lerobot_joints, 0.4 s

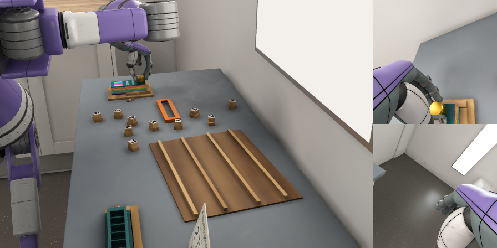R joints 154 26 -78 132 -86 100 -74, 355 -9 281, 0 0 -100, 100 0 0, 96, tips 15 -12 123, 21 106 124, 4 106 125, -13 107 122. L joints 117 94 103 119 -49 -85 -98, -266 466 56, -1 -1 -100, 50 -87 1, 19, tips 16 -30 124, 24 -63 125, 6 -64 124, -10 -43 56. Torso joints 356. Base. Camera 1095 374 532, -89 16 -43, 19 98 -3
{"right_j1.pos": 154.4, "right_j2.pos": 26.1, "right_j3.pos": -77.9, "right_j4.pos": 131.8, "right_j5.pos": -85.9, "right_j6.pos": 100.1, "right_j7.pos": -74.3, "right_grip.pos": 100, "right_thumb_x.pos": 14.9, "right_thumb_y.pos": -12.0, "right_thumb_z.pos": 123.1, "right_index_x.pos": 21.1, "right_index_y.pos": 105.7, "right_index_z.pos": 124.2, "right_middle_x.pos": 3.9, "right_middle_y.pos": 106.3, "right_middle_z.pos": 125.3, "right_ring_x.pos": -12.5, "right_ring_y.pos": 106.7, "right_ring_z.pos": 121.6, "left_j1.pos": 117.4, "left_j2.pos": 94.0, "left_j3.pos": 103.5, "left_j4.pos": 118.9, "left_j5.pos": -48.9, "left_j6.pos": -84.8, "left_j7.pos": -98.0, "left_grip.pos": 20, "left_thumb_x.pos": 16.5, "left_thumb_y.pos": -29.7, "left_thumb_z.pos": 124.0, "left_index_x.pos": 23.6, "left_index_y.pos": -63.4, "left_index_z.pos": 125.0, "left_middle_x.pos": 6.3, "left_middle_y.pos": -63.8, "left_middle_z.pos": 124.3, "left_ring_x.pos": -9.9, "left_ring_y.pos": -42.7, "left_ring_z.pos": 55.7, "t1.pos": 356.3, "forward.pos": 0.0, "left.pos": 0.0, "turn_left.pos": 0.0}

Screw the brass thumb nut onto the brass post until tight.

{"right_j1.pos": 154.3, "right_j2.pos": 26.1, "right_j3.pos": -78.0, "right_j4.pos": 131.8, "right_j5.pos": -86.0, "right_j6.pos": 100.1, "right_j7.pos": -74.3, "right_grip.pos": 100, "right_thumb_x.pos": 14.9, "right_thumb_y.pos": -12.0, "right_thumb_z.pos": 123.1, "right_index_x.pos": 21.1, "right_index_y.pos": 105.6, "right_index_z.pos": 124.3, "right_middle_x.pos": 3.9, "right_middle_y.pos": 106.3, "right_middle_z.pos": 125.3, "right_ring_x.pos": -12.6, "right_ring_y.pos": 106.7, "right_ring_z.pos": 121.6, "left_j1.pos": 116.5, "left_j2.pos": 108.5, "left_j3.pos": 104.9, "left_j4.pos": 100.1, "left_j5.pos": -63.7, "left_j6.pos": -106.1, "left_j7.pos": -133.9, "left_grip.pos": 4, "left_thumb_x.pos": 16.5, "left_thumb_y.pos": -46.6, "left_thumb_z.pos": 119.0, "left_index_x.pos": 22.1, "left_index_y.pos": -55.8, "left_index_z.pos": 123.1, "left_middle_x.pos": 6.3, "left_middle_y.pos": -56.7, "left_middle_z.pos": 121.3, "left_ring_x.pos": -9.8, "left_ring_y.pos": -42.5, "left_ring_z.pos": 56.0, "t1.pos": 356.4, "forward.pos": 0.1, "left.pos": 0.0, "turn_left.pos": 0.0}
